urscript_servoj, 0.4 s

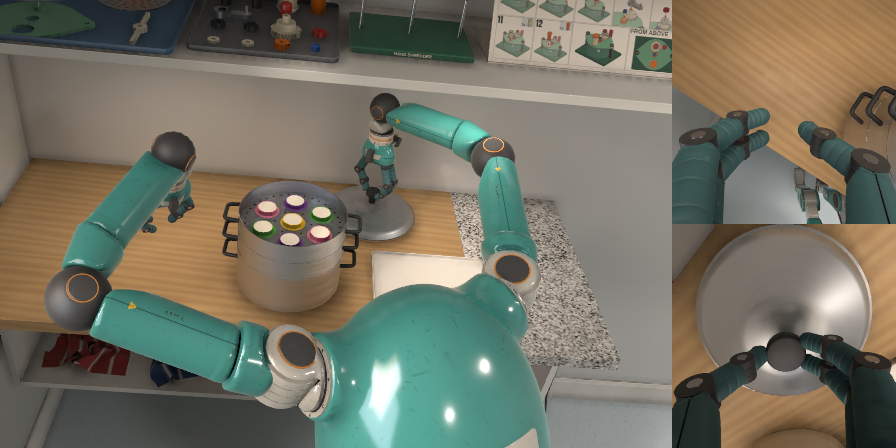R joints 122 63 -95 62 -71 88 3, 634 -308 85, -1 -1 -100, -93 -36 1, 28, tips 0 -23 145, 12 22 146, -12 22 147. L joints 130 90 -75 111 -83 88 -39, 527 280 238, 42 0 -91, -1 -100 0, 26, tips 0 22 146, 12 -21 147, -12 -21 147. Torso joints 393. Base. Camera -539 596 1097, 65 -45 -61, -50 -86 10
servoj([2.1318, 1.1045, -1.6585, 1.0895, -1.2479, 1.5273, 0.0450]) # right
rq_move(199) # right
set_thumb([0.000, -0.023, 0.145]) # right
set_index([0.012, 0.022, 0.146]) # right
set_middle([-0.012, 0.022, 0.147]) # right
servoj([2.2673, 1.5687, -1.3042, 1.9314, -1.4462, 1.5420, -0.6835]) # left
rq_move(203) # left
set_thumb([0.000, 0.022, 0.146]) # left
set_index([0.012, -0.021, 0.147]) # left
set_middle([-0.012, -0.021, 0.147]) # left
set_torso([0.393])
set_base([0.000, 0.000, 0.0000])

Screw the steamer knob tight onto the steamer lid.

servoj([2.1338, 1.1015, -1.6629, 1.0845, -1.2448, 1.5271, 0.1380]) # right
rq_move(230) # right
set_thumb([0.000, -0.007, 0.139]) # right
set_index([0.012, 0.011, 0.142]) # right
set_middle([-0.012, 0.008, 0.142]) # right
rq_move(202) # left
set_middle([-0.012, -0.022, 0.147]) # left
set_base([0.000, 0.000, 0.0001])
